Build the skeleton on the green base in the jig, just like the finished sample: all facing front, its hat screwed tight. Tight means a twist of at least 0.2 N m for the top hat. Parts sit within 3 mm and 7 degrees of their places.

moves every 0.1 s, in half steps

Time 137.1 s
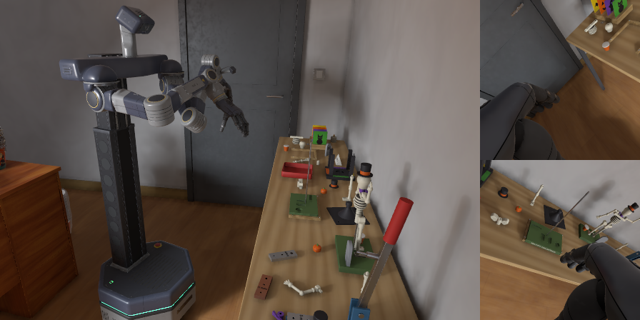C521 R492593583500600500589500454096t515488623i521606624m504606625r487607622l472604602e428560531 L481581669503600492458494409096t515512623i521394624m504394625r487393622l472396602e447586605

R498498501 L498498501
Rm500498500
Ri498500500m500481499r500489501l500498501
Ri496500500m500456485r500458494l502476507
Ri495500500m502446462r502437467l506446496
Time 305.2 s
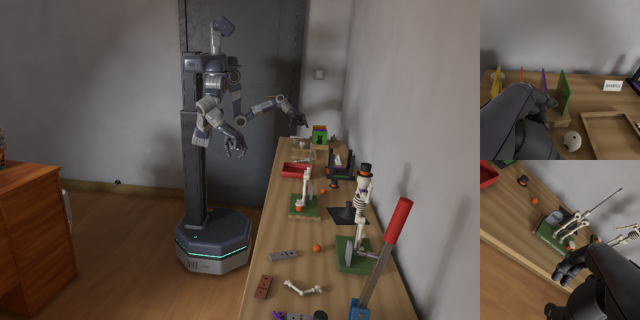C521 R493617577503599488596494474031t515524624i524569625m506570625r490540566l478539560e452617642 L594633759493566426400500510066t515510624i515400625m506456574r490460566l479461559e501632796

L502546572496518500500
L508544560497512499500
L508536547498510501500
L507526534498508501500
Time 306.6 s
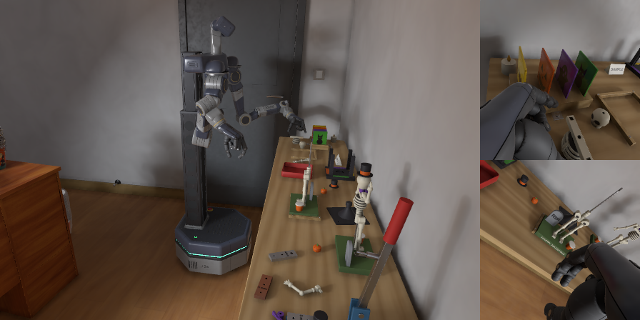C521 R493617577503599488596494474031t515524624i524569625m506570625r490540566l478539560e452617642 L595644774483564425403500522066t515510624i515400625m506456574r490460566l479461559e507630800

L498500501
hold
L495506494
L493518479
L490524474503500501500
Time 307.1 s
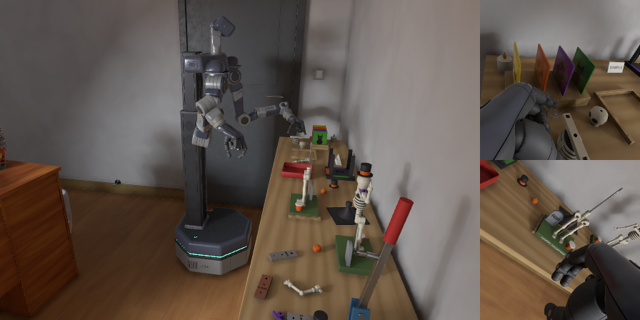C521 R493617577503599488596494474031t515524624i524569625m506570625r490540566l478539560e452617642 L595647771483564425403500522066t515510624i515400625m506456574r490460566l479461559e505631799

L492522477
L493516481
L495514485
L495510489
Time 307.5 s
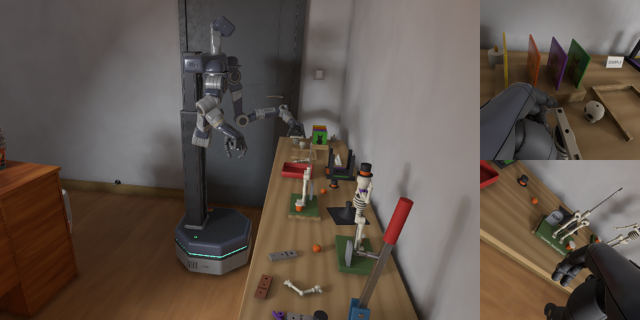C521 R493617577503599488596494474031t515524624i524569625m506570625r490540566l478539560e452617642 L593651767483565426403499522066t515510624i515400625m506456574r490460566l479461559e503631798

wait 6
L499498503
hold
hold
L500500500t500494501i500502500
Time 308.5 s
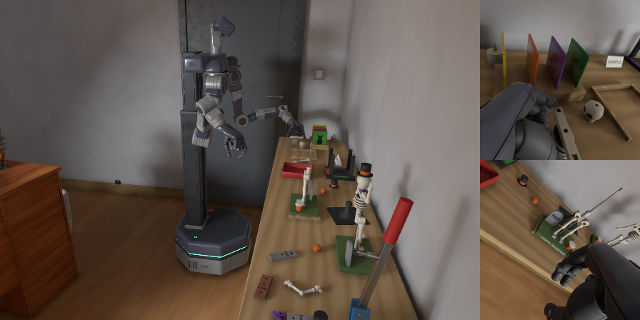C521 R493617577503599488596494474031t515524624i524569625m506570625r490540566l478539560e452617642 L593651767483565426403499522066t515509624i515400626m506456574r490460566l479461559e502631797

L499502498t500493501i500503500
hold
Lt499500500i500495499
Lt500495501i500498500m500500499
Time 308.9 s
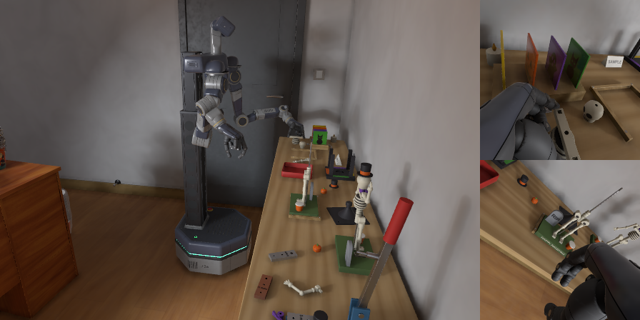C521 R493617577503599488596494474031t515524624i524569625m506570625r490540566l478539560e452617642 L593651766483565426403499522060t515505625i515403626m506456574r490460566l479461559e502632797

Lt500491502i500504501m500500497r500500497l500500498
Lt500489502i500509502
L498494501m500500497r500500497l501500497
L500474500m500500497r500500497
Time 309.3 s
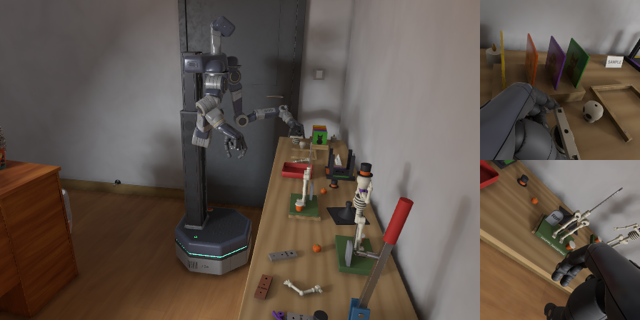C521 R493617577503599488596494474031t515524624i524569625m506570625r490540566l478539560e452617642 L593650766483565426402499522056t515501626i515404627m506456570r490460562l479460556e502632797

L498452496499498498500t500491501m500500497l501499498
L495440480499488498500m500500497r500500497l500500498
L494436463498478501500m500500497l500500498
L494432448498470501500m500500497r500499497l500500498
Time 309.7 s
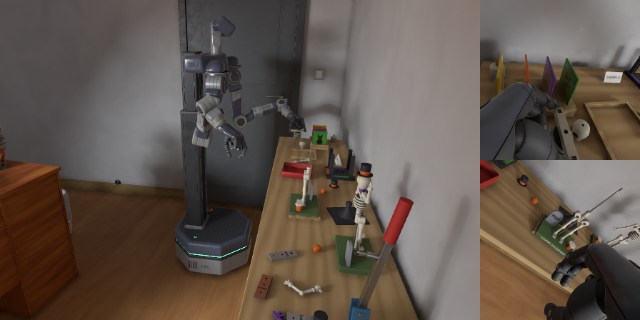C521 R493617577503599488596494474031t515524624i524569625m506570625r490540566l478539560e452617642 L593637760492564424401500510056t515501625i515404627m506456566r490460559l479460554e500632796

L493430442500466500500
L491432442500468500500t501491501m500500497r500499498l500499498
L492438449500470500500
L495450460497476499500
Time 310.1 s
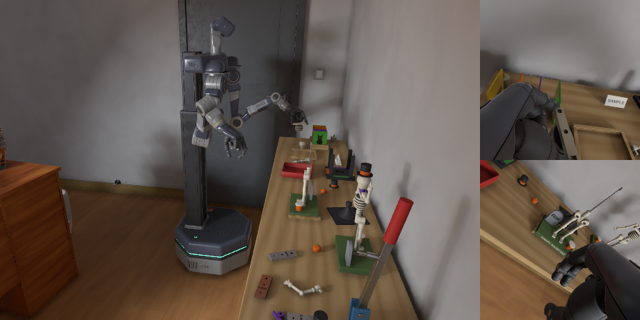C521 R493617577503599488596494474031t515524624i524569625m506570625r490540566l478539560e452617642 L592623747510565425401500487056t515501625i515404627m506456563r490459557l478459552e496633793

L496462473497482499500m500499499r500499499l500499499
L497480488
L497492497
Lr499498500
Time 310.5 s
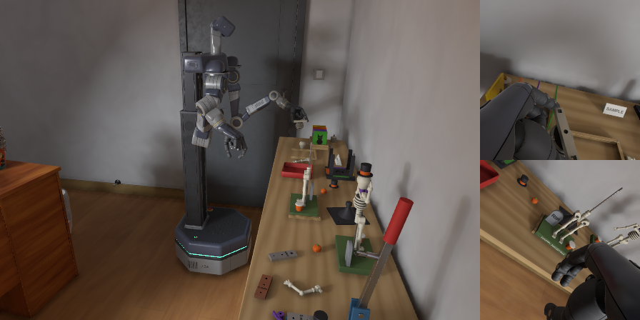C521 R493617577503599488596494474031t515524624i524569625m506570625r490540566l478539560e452617642 L592619745515564425402500481057t515501625i515404627m506455562r490458556l478458551e496633792

L499500503
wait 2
L499500503
L499502503
hold
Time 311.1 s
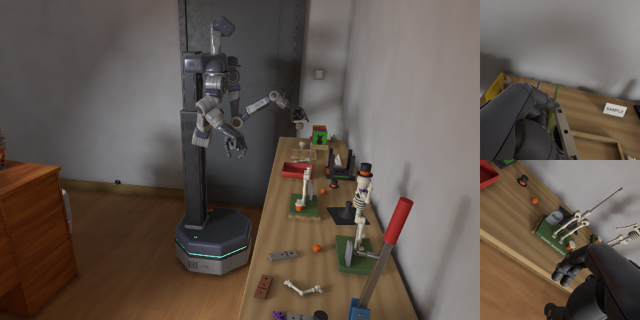C521 R493617577503599488596494474031t515524624i524569625m506570625r490540566l478539560e452617642 L592620745515564425402500481057t515501625i515404627m506455562r490457556l478458551e496633792

hold
hold
L496484491500492500500
L494470477500484500500
L495458465500478500500
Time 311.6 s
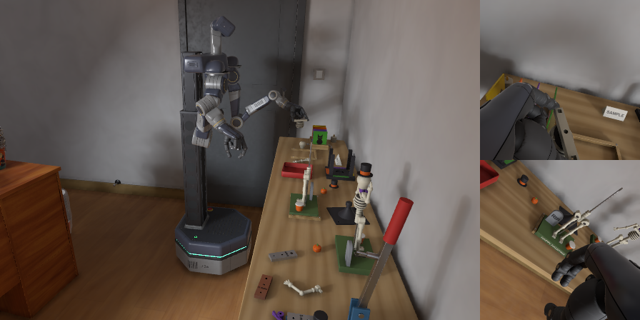C521 R493617577503599488596494474031t515524624i524569625m506570625r490540566l478539560e452617642 L592617742519564426403500475057t515501625i515404627m506455562r490457556l478458551e497633792

L495452460499476498500
L493452461499476498500
L494458468498480501500
L495466476497484499500
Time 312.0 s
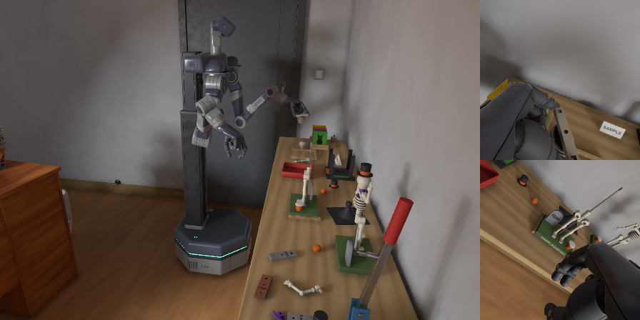C521 R493617577503599488596494474031t515524624i524569625m506570625r490540566l478539560e452617642 L592607734532564430409500459057t515501625i515404627m506455562r490457556l478458551e505631790

L496474482499488498500
L496486491500492500500
L497496499
hold
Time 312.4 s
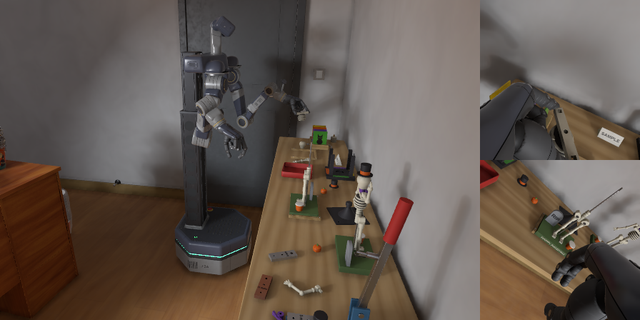C521 R493617577503599488596494474031t515524624i524569625m506570625r490540566l478539560e452617642 L592603731537564432412500453057t515501625i515404627m506455562r490457556l478458551e509630788

hold
hold
B500498501
B499494502
B498489503
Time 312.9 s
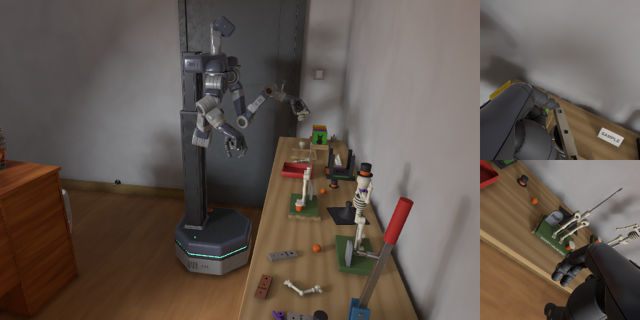C521 R494617576503599488597494474031t515524624i524569625m506570625r490540566l478539560e452617641 L592604731537564432412500453057t515501625i515404627m506455562r490457556l478458551e509630787

B497484504
B497479505
B496475507
B495471508
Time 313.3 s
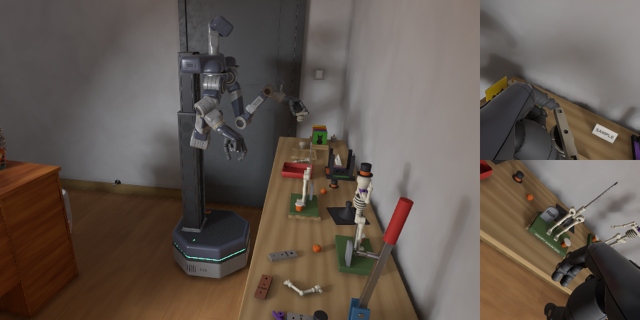C521 R493617568503599488597494476031t515524624i524569625m506570625r490540566l478539560e451617632 L589603724538564433413500451057t515501625i515404627m506455562r490457556l478458551e505630779

B495468509
B495464510
B494460511
B493456512
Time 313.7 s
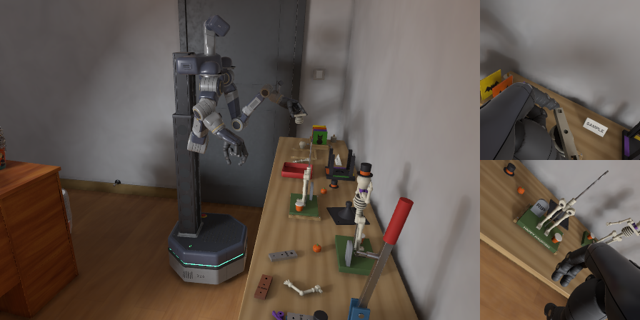C521 R494617554503599488598494479031t515524624i524569625m506570625r490540566l478539560e449617617 L584604713540564434414500449057t515501625i515404627m506455562r490457556l478458551e499630766

B492453513
B492450514
B492447514
B492444515
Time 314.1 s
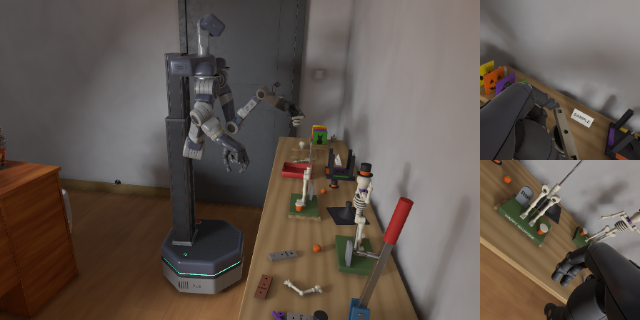C521 R494617534504599488598494483031t515524624i524569625m506570625r490540566l478539560e447617595 L578603697543564436416500445057t515501625i515404627m506455562r490457556l478458551e491630746

B491442516
B491440517
B491438517
B490436517
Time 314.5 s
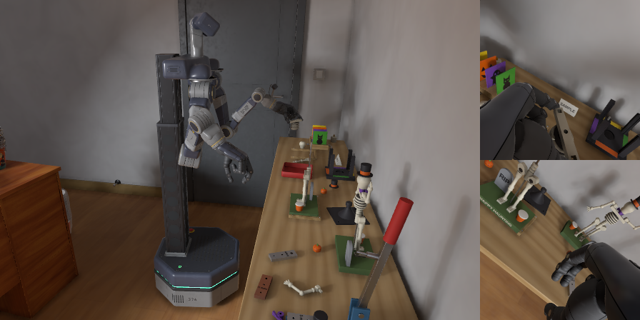C521 R496617511504599488599494488031t515524624i524569625m506570625r490540566l478539560e447617569 L572603677546564438419500441057t515501625i515404627m506455562r490457556l478458551e482630722

B490435517
B490434518
B490434518
B490434518
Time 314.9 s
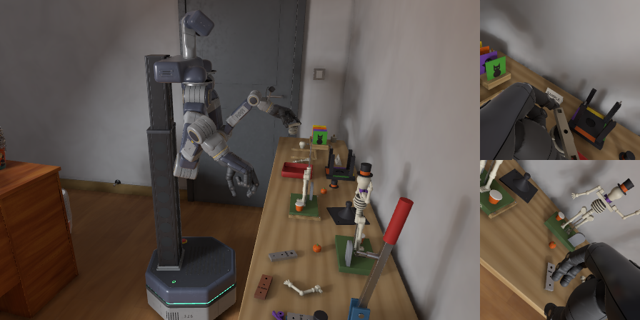C521 R500617485505599488600494494031t515524624i524569625m506570625r490540566l478539560e447617541 L566603655549564441423500437057t515501625i515404627m506455562r490457556l478458551e474630695

B490434518
B490434518
B490434518
B491435518
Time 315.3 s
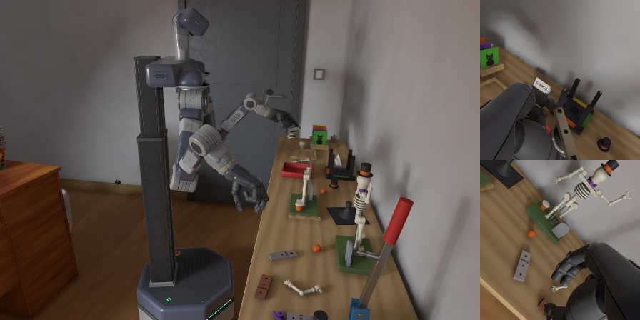C521 R505617459506599489600494499031t515524624i524569625m506570625r490540566l478539560e449617512 L561603633552564443426500432057t515501625i515404627m506455562r490457556l478458551e467630668

B491437518
B491439517
B491440516
B491442515
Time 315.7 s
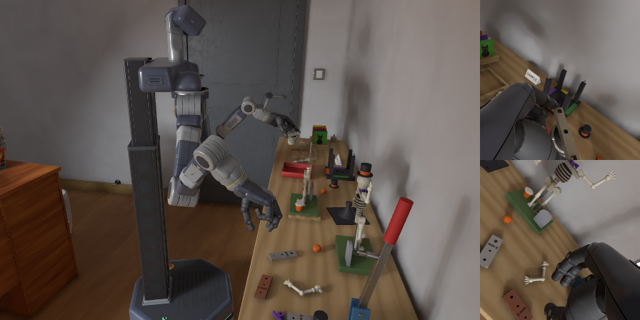C521 R512617436506599489600494505031t515524624i524569625m506570625r490540566l478539560e453617485 L559604612555564446430500429057t515501625i515404627m506455562r490457556l478458551e463630642

B491445515
B492448515
B493451514
B493454513
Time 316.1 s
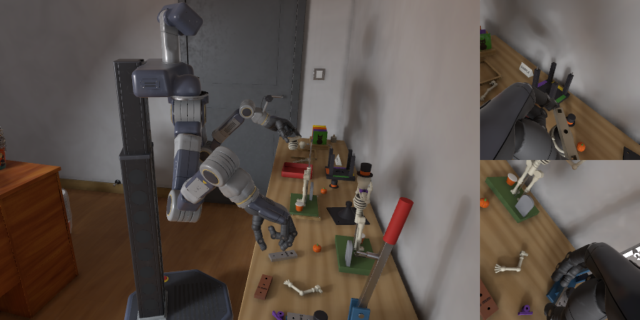C521 R518617416507599489599494509031t515524624i524569625m506570625r490540566l478539560e457617463 L557603594558564449433501425057t515501625i515404627m506455562r490457556l478458551e460630619

B493457511
B493461510
B494465510
B495468509
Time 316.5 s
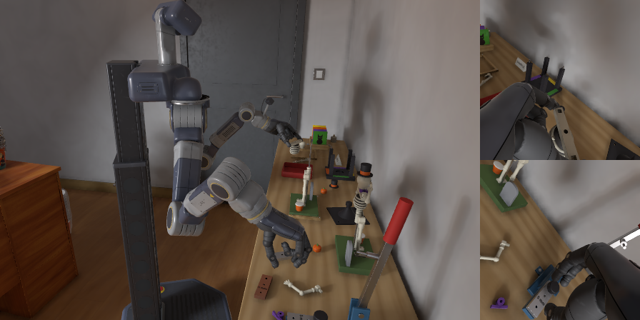C521 R523617401507599490599494513031t515524624i524569625m506570625r490540566l478539560e460617446 L556603581559564451436501423057t515501625i515404627m506455562r490457556l478458551e458630603

B496472508
B497477506
B497482505
B497486504
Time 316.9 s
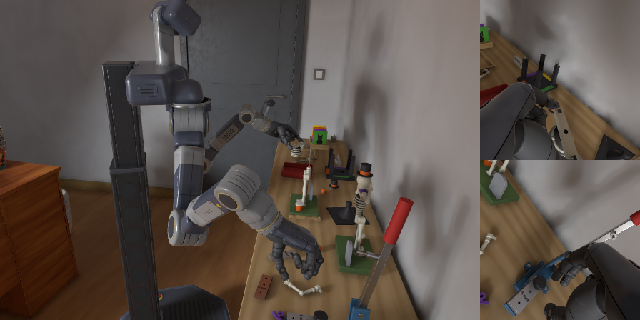C521 R527617392507599490599494514031t515524624i524569625m506570625r490540566l478539560e463617436 L556604572560564452438500422057t515501625i515404627m506455562r490457556l478458551e457630592

B498490503
B499494501
hold
hold
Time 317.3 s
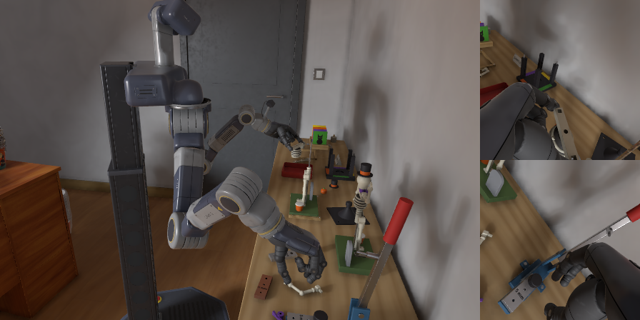C521 R527617389507599490599494515031t515524624i524569625m506570625r490540566l478539560e464617433 L556604570561564452438500422057t515501625i515404627m506455562r490457556l478458551e457630589

hold
hold
hold
L498476492500490500500
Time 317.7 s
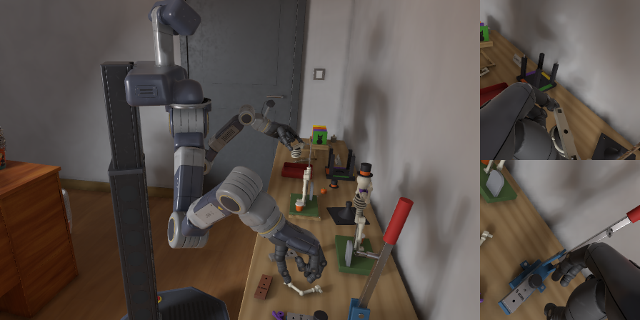C521 R527617390507599490599494515031t515524624i524569625m506570625r490540566l478539560e464617433 L556604570561564452438500422057t515501625i515404627m506455562r490457556l478458551e457630590

L501452484500480500500
L507438472499474498500
L511436462499470498500
L515436451499468498500
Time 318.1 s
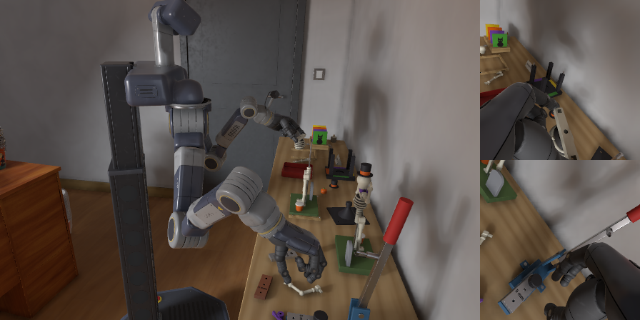C521 R527617390507599490599494515031t515524624i524569625m506570625r490540566l478539560e464617433 L558591565569563464454501411057t515501625i515404627m506455562r490457556l478458551e473623586

L517438446499468498500
L517442446500470500500
L516446449500472500500
L515454456499474498500
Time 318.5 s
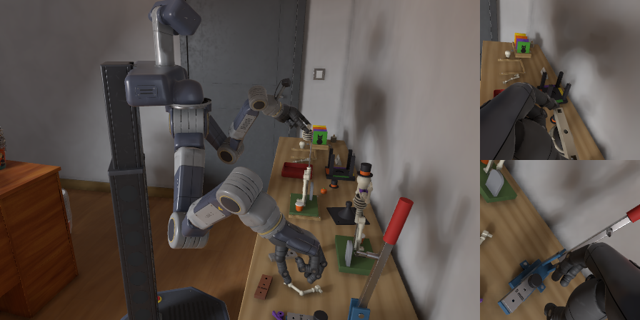C521 R527617390507599490599494515031t515524624i524569625m506570625r490540566l478539560e464617433 L562579553576563482476501403057t515501625i515404627m506455562r490457556l478458551e490610574

L511466466499480498500e522462443
L504492480499488498500e501488458
L500512491e488506479
L498512501
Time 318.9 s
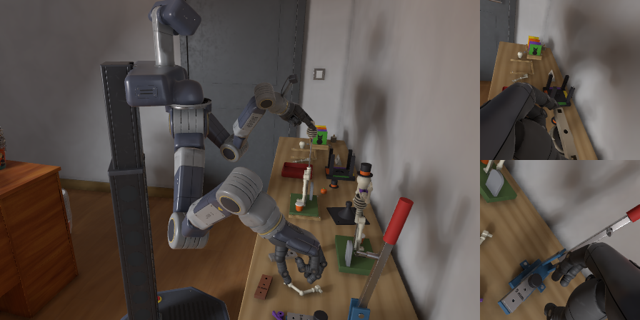C521 R527617389507599490599494515031t515524624i524569625m506570625r490540566l478539560e464617433 L564576548578562490486500401057t515501625i515404627m506455562r490457556l478458551e492606566

L496504502500500500500
hold
hold
hold
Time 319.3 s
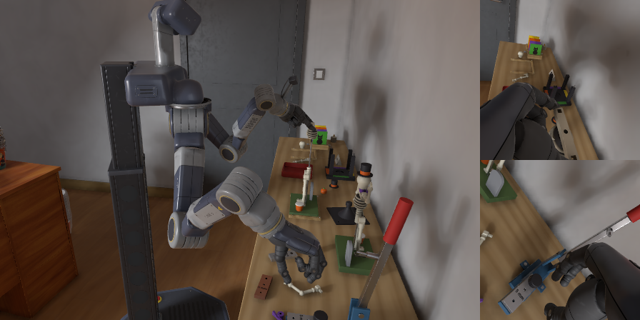C521 R527617390507599490599494515031t515524624i524569625m506570625r490540566l478539560e464617433 L564577548578562490486500401057t515501625i515404627m506455562r490457556l478458551e491606565

hold
hold
L497496503
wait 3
L496504502
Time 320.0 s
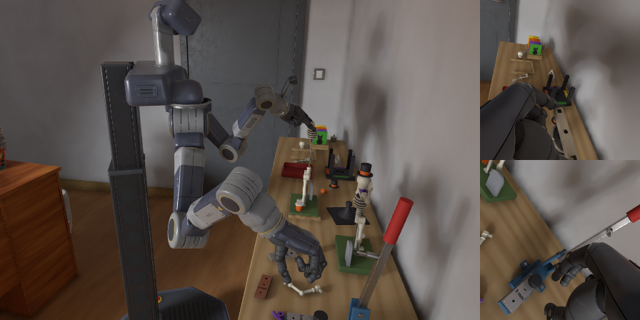C521 R527617390507599490599494515031t515524624i524569625m506570625r490540566l478539560e464617433 L564576548578562490486500401057t515501625i515404627m506455562r490457556l478458551e491606565

L496510502498500501500e489510490
L496512502e485514487
L496512502e485512491
L498518501e486514498
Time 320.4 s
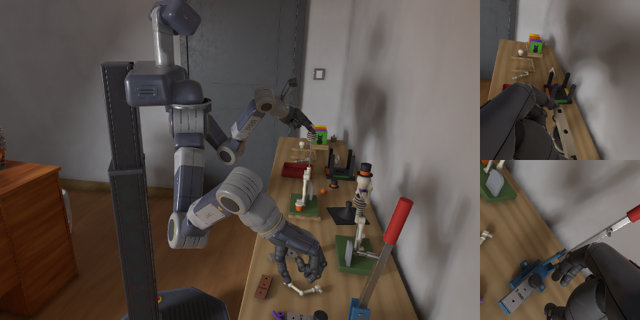C521 R527617390507599490599494515031t515524624i524569625m506570625r490540566l478539560e464617433 L564579548577562489486500401057t515501625i515404627m506455562r490457556l478458551e489608564

L498530501
L496546502
L496560502
L497568503
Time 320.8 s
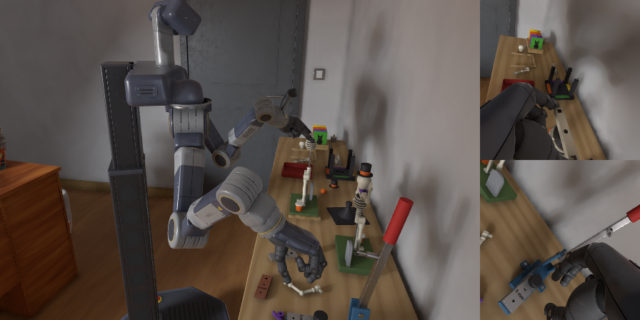C521 R527617390507599490599494515031t515524624i524569625m506570625r490540566l478539560e464617433 L564589548578562489486500401056t515501625i515404627m506455562r490457556l478458551e483614566

L499568503
L498556501
L496544502
L496530502
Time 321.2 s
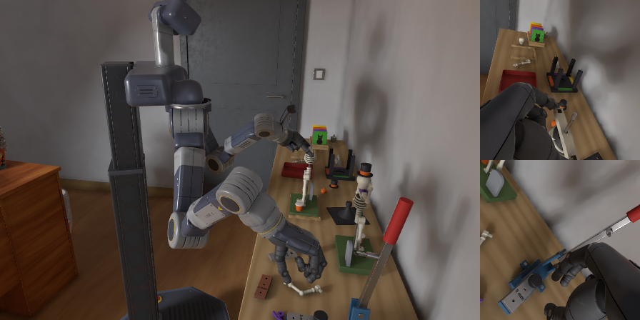C521 R527617390507599490599494515031t515524624i524569625m506570625r490540566l478539560e464617433 L564602548578562489486500401057t515501625i515404627m506455562r490457556l478458551e477620568

L498520501
L498514501
L496512502
L496508502
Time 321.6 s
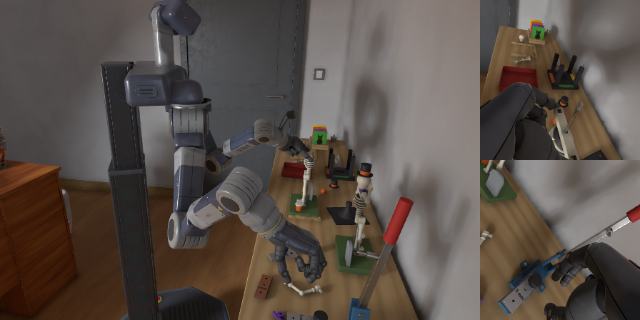C521 R527617390507599490599494515031t515524624i524569625m506570625r490540566l478539560e464617433 L564606548578562489486500401057t515501625i515404627m506455562r490457556l478458551e475621569

hold
hold
Ri500501500
Rt500496501i500506502m500496498
Rt500485502i498517503m499483486
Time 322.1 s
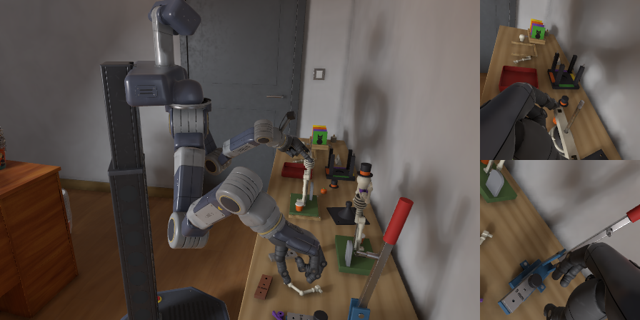C521 R527617390507599490599494515034t515521625i524574627m506566624r490540566l478539560e464617433 L564607548578562489486500401057t516501625i515404627m506455562r490457556l478458551e475621569

Rt500473500i496528500m499477470
Rt500470498i495528497m500481460
Rt500479497i494518496m501492467
Rm501497484
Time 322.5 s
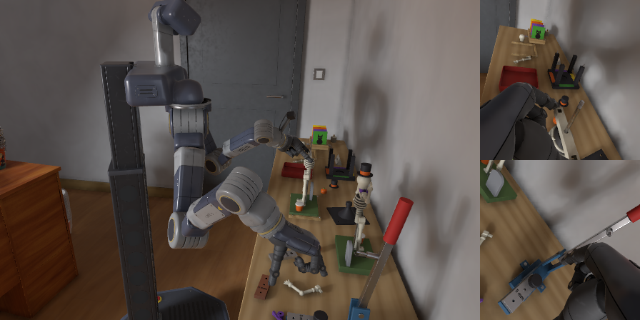C521 R527617390507599490599494515070t515490624i517605624m506543579r490540566l478539560e464617433 L564607548578562489486500401057t516501625i515404627m506455562r490457556l478458551e475621569

Ri497502499m500499494
Rm500500497
R498500505t500503501i499496501m500501497 Lt499493501i500505501
R505514526496494500500t500511501i500490502 Lt500498500i500502500
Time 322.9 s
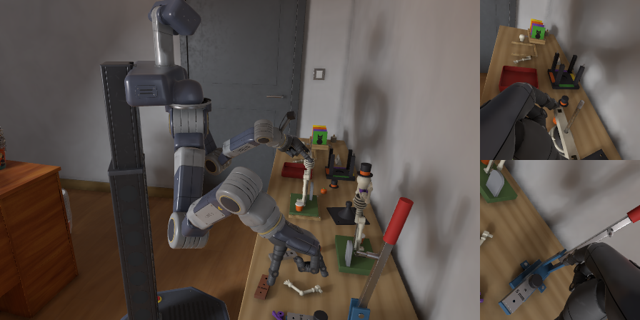C521 R528618390507599489599494515068t515490624i515603624m506543574r490540566l478539560e464617433 L564607548578562489486500401057t516502625i515404627m506455562r490457556l478458551e475621569

R515532548491490500500t500511501e507532545 Lt500501500i500499500
R521546565488486499500t500505500i500493500e510542566 Lt500502500i500498499
R522554576486484498500t500499500i500499500e502544576 Lt500502500i500497499
R523558580486484498500t500505501i500495501m500500499l501500499 Lt500503499
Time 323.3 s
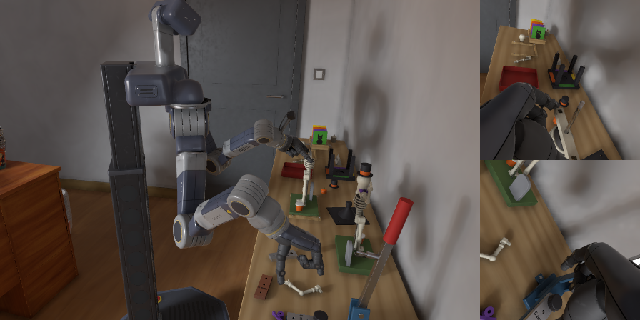C521 R533629405510598481596495527057t515498625i515595625m506544574r490540566l478539560e465625446 L564607548577562489487500401061t516505625i516404627m506455562r490457556l478458551e475621569

R524558581486482498500t500502500i500499500m501500500l501500500 L494496501t500502500i500497499
R526558581486482498500t500503500i500496500m500500499 L479484503i500496499
R526558581486482498500t500505500i500493500m500500498r500500498l500500498 L461472507499502498500
R522554576486484498500t500510501i500489501m500500497r500500497 L453470517500506500500t500502500i500495499m500501502r500501502l500501501
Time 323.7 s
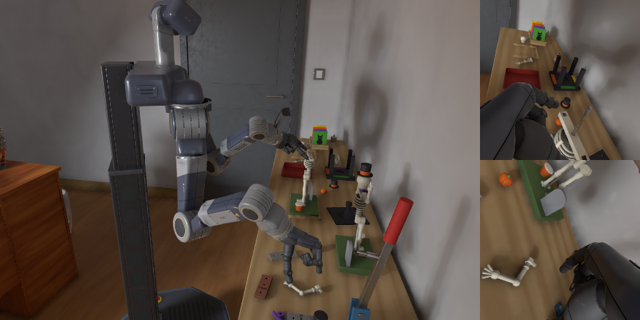C521 R539642422515595472592498540047t515504625i515587626m506544572r490540565l479539558e462632464 L559603549578562488485499401064t515507625i515401626m506455563r490457556l478458551e474622570

R518546569488486499500t500498500i500504500m500500501r500500501l500500501 L450480530503510501500t500504499i500495499m500501506r500502503l500502504
R516536554491488500500i500508499l500500502 L450498549505518502500t500504499i500496499r501503504l501503504
R512528541493492499500 L451514566508526503500i500497499m500500506r501503504l501501505
R506514522497496497500m500500501 L451522575510530502500i500497499m500500506r500501506
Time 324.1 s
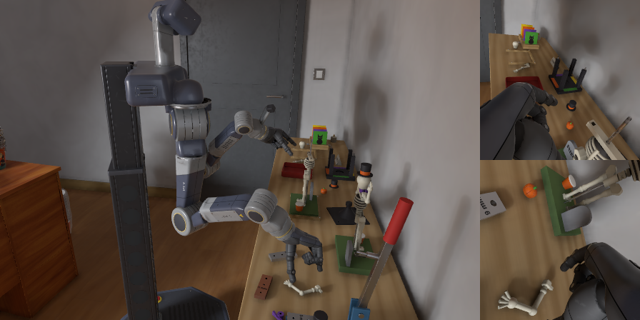C521 R543650433517593467588500547052t515501625i515593625m506544574r490540566l479539560e459634476 L548604560574564479469504405070t515511623i515396624m506456570r491461562l478461556e463628577

R499502507499498498500 L448524579510532502500r500499504l501500503
L447524577510532502500t500501500m500500503r500499503l500500502
L447526577511532504500l500500502
L450526578511532504500
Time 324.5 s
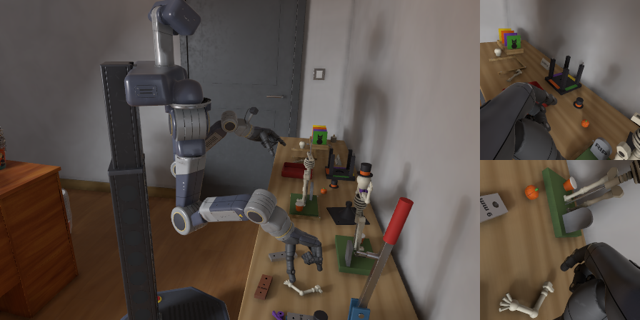C521 R543650433518593467588500547053t515501625i515593625m506544574r490540566l479539560e459634477 L537610577565568466446509416072t515512623i515395624m506456574r490460566l478461559e438634583

L450524578510532502500
L449524576510534502500
L449524576511534504500
L451526575511532504500
